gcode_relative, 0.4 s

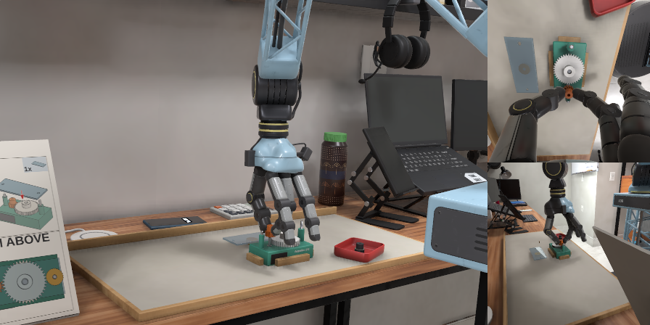R 621 14 93, -5 1 -100, -98 18 5, 10, tips 0 -18 175, 30 97 176, 0 16 177, -30 95 177. Base. Camera -203 962 422, 68 -71 -16, -72 -70 5

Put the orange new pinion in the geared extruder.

G91 G1 X0.1 Y0.1 Z-3.3 A0.0 B0.0 C0.0 S0.0
